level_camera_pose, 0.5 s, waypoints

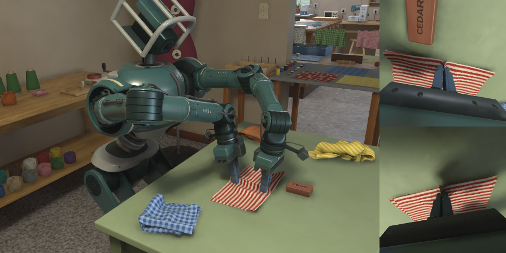R 134 545 989, 22 97 -12, 55 -2 83, 3. L 211 547 938, -10 99 6, -55 0 -84, 4. Base. Camera 1362, -1 35 94, 100 2 0
R533636497522597488555498583003 L553637484490599506445500416004 B500500500

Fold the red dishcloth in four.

R533635497521597488555498583006 L553635485491599506445500416000
